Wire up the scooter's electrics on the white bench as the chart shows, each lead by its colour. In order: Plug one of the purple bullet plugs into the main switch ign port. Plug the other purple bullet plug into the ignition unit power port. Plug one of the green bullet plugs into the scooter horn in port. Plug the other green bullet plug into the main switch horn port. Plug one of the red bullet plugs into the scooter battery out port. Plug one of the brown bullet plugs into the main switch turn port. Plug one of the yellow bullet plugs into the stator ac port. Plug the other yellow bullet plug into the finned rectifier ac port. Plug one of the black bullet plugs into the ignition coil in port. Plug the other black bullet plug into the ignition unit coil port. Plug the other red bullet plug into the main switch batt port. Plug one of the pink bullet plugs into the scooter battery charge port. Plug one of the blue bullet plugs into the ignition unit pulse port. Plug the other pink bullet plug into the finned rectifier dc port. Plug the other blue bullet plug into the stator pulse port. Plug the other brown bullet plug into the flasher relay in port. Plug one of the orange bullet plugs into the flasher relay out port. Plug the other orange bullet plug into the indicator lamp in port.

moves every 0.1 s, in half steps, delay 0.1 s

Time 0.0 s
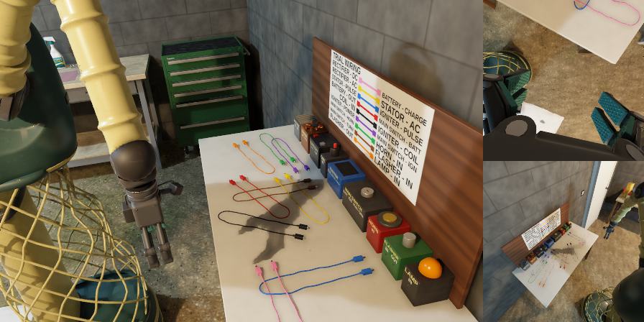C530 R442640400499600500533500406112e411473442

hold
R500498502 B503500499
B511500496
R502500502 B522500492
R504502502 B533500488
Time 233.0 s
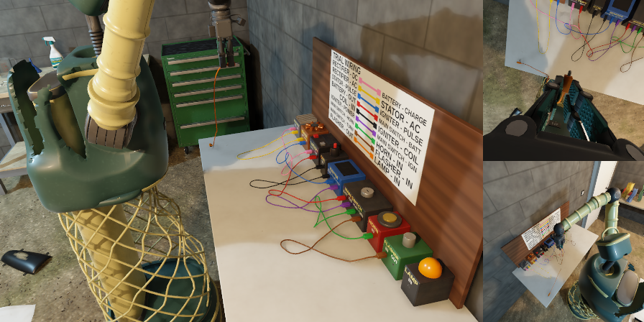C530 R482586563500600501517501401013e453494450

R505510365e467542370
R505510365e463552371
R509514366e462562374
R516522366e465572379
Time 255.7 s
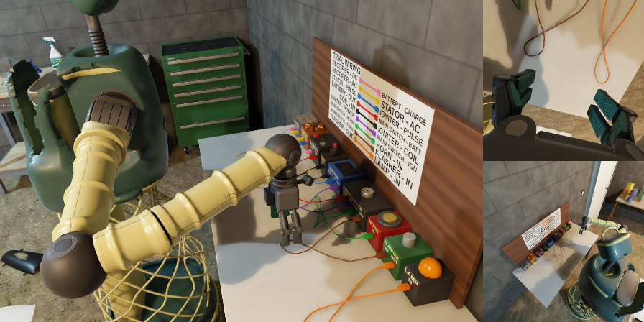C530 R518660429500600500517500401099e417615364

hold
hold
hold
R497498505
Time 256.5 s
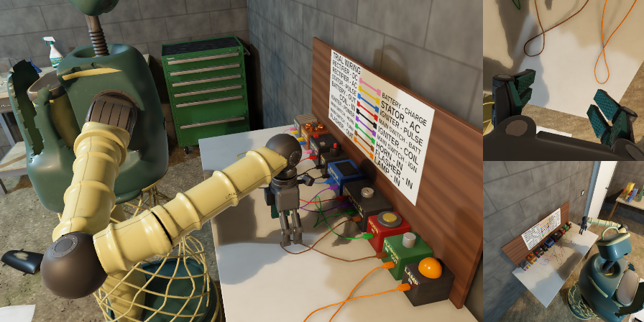C530 R518660430500600500517500401099e418615364

R499498502
hold
hold
hold
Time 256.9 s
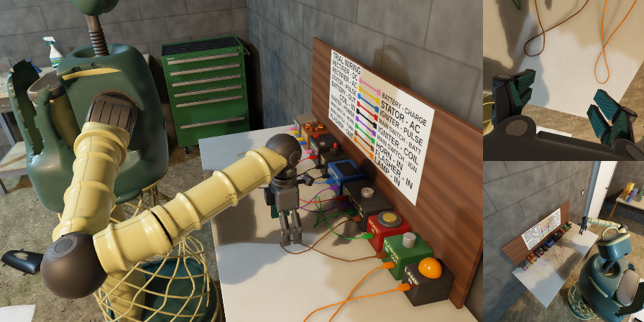C530 R518660430500600500517500401099e418615364

hold
hold
hold
hold
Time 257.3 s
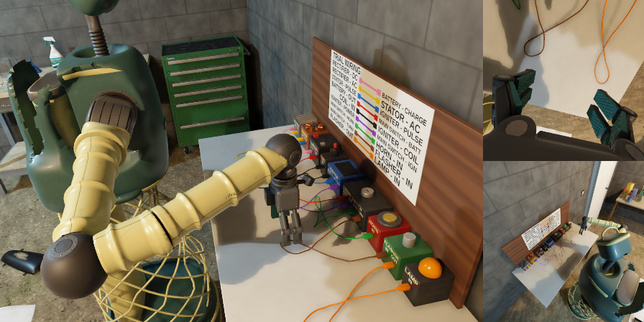C530 R518660430500600500517500401099e418615364

done
